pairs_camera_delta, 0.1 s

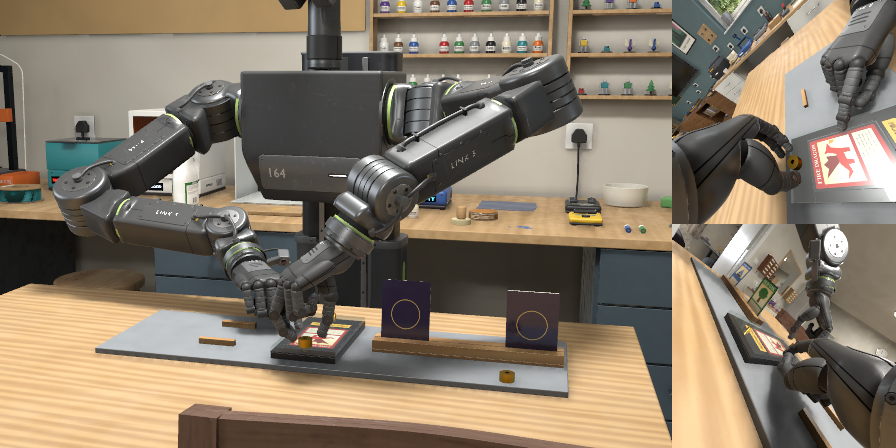R -81 153 1160, 19 95 -25, 38 -31 -87, 0, tips 28 65 79, 24 92 102, 4 34 54, -8 32 50, -19 31 46. L -37 133 1038, 2 99 17, 98 -5 17, 25, tips 12 -20 105, 20 -58 106, 5 -58 105, -9 -34 55, -18 -33 50. Base. Camera 354, 0 -99 -17

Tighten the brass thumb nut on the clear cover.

R: position x=-1 y=+5 z=+1 rotation rx=+1.0 ry=+0.0 rz=+0.7 thumb thumb_x=+0 thumb_y=+1 thumb_z=+0 index index_x=-2 index_y=-14 index_z=+4 middle middle_x=+0 middle_y=+0 middle_z=+0 ring ring_x=+0 ring_y=+0 ring_z=+1 little little_x=+0 little_y=+0 little_z=+0 | L: position x=-1 y=-1 z=+1 rotation rx=+0.1 ry=-20.9 rz=-2.6 grip=-1 thumb thumb_x=+1 thumb_y=+0 thumb_z=+0 index index_x=+0 index_y=+0 index_z=+0 middle middle_x=+0 middle_y=+0 middle_z=+0 ring ring_x=+0 ring_y=+0 ring_z=-1 little little_x=+0 little_y=+0 little_z=+0 | base forward=+0 left=+0 turn_left=+0.0
